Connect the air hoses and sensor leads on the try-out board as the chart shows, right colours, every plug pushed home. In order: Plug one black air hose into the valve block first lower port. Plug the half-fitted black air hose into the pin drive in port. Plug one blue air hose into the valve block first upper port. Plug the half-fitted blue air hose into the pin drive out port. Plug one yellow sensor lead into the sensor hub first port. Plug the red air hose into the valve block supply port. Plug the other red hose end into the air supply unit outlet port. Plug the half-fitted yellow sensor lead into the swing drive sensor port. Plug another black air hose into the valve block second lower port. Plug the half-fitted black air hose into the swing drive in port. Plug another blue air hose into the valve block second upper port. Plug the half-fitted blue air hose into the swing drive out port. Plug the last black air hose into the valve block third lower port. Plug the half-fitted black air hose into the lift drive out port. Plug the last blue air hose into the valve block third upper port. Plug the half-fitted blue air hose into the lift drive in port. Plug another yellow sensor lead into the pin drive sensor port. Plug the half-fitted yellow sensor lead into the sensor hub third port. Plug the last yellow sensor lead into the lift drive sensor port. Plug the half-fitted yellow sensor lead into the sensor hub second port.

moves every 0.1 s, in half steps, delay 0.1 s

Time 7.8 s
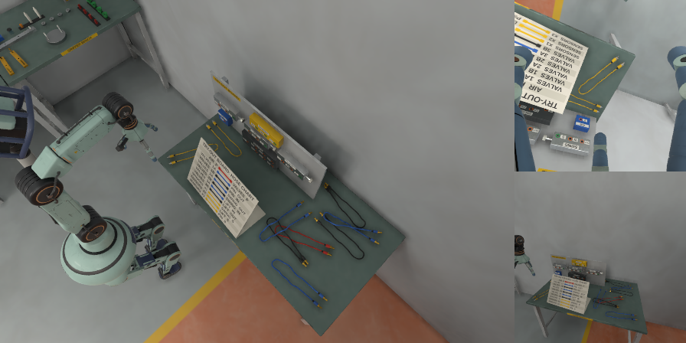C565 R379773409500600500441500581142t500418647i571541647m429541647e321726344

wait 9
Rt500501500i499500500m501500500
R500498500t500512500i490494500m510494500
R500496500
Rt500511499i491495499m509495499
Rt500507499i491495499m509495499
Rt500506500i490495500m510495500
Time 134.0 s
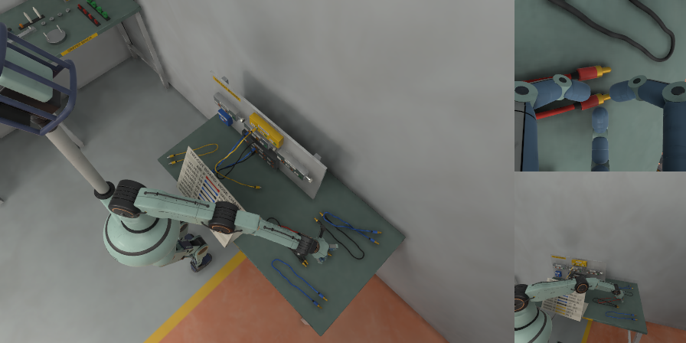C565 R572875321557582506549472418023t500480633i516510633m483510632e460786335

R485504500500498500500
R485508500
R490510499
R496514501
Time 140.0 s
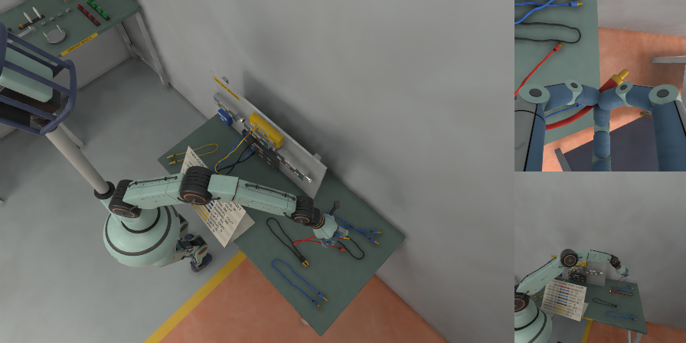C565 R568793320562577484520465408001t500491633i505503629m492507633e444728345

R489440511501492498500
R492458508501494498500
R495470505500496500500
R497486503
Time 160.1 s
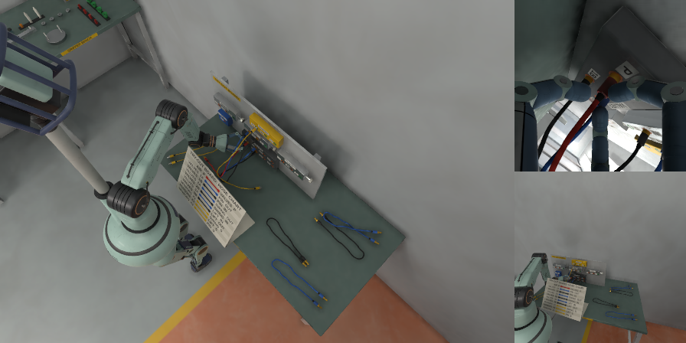C565 R472863457597525497525405516023t500480632i516509632m482510632e405762437

Rm501500500
R493498502
R486494505
R478492506
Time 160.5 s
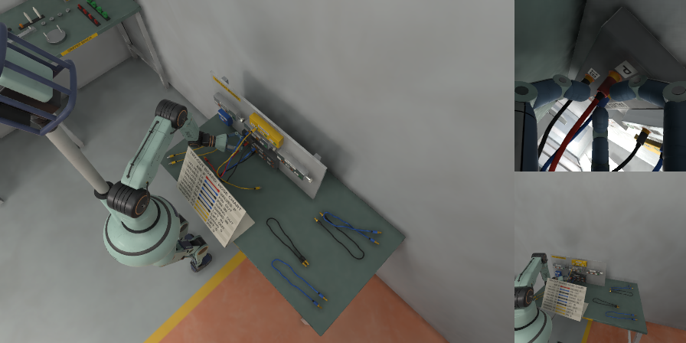C565 R470862457597525497525405516023t500480633i517510633m483510632e404762437

R469490508
R465488507
R465490505
R478494504
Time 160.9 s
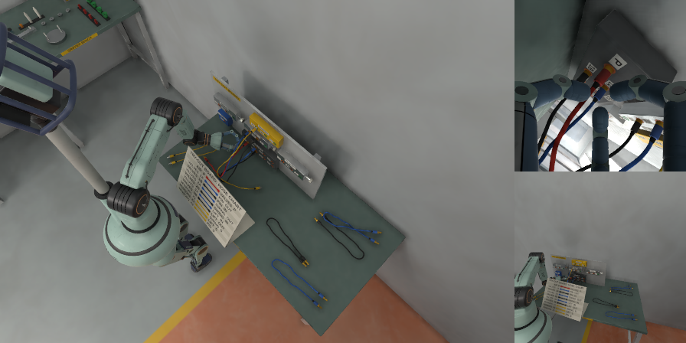C565 R463860459597525498525405516023t500480633i517510633m483510632e399760439

hold
hold
hold
R496498501492500508500
R490496499480502519500
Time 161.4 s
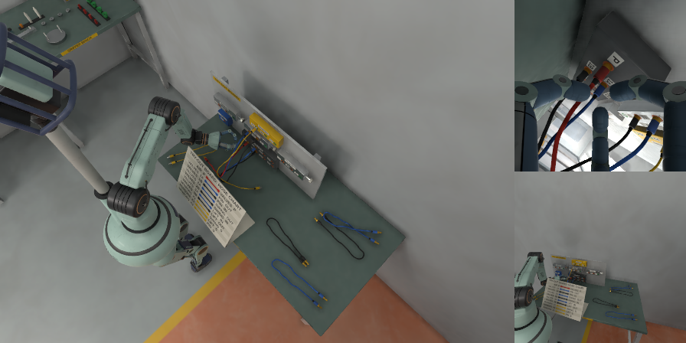C565 R462860459597526497526405517023t500480633i517510633m483510632e398758439

R486496498471502529500
R483500495465500538500
R479504492463498544500
R476506489464496548500
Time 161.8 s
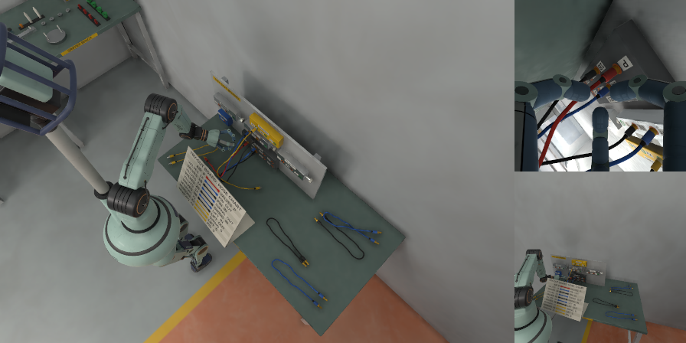C565 R458860458588546489546420537023t500480633i517510633m483510632e397748435

R474508489466494549500
R474506489470492550500
R474504489475490551500
R472502488479488552500
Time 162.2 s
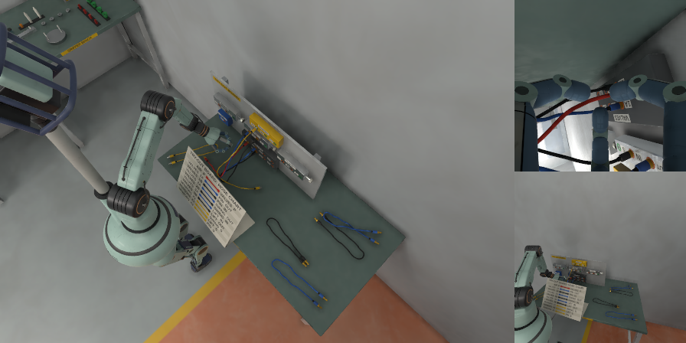C565 R452863455568570480567452557023t500480633i517510633m483510632e399739430

R472502490486486552500
R472500490492486552500
R468498489496486551500
R468500489501488550500
